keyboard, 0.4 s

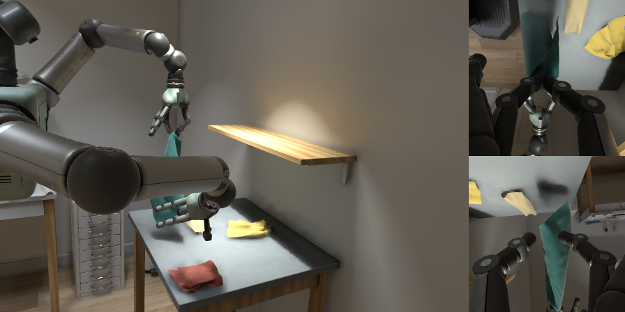R -97 395 928, -35 57 74, -91 0 -42, 27, tips 0 -23 145, 23 102 129, 0 22 146, -23 102 129. L -186 186 1124, 6 99 -12, 90 0 43, 0, tips 0 4 143, 23 -78 145, 0 -7 149, -23 -87 141. Base. Camera 560, 2 22 98, 100 -7 0

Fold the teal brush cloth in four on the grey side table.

-
